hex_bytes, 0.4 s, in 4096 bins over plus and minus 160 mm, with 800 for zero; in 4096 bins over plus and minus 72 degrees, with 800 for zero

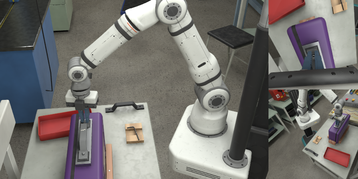R -201 818 944, 0 100 0, 99 0 -12, 8. Base. Camera 1793, -1 59 81, 100 2 0

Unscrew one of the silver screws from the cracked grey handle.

7E47C87FE8067FC2F7FFF800800800
